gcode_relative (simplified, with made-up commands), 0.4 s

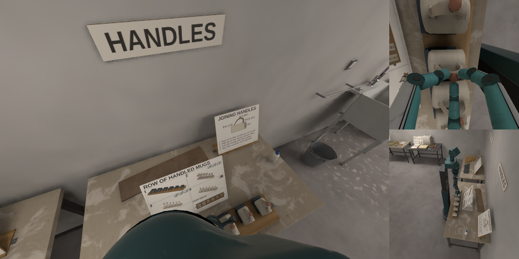R 122 -113 143, -12 -2 -99, -87 49 10, 20, tips 0 -18 152, 15 9 153, -16 9 152. Base. Head -22 48. Camera 103 -29 892, 62 -25 -74, -37 -93 0

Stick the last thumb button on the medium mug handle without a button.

G91 G1 X0.0 Y0.0 Z0.0 A0.0 B0.0 C0.0 S31.4
M100 (middle) 1.4 -0.7 -0.2
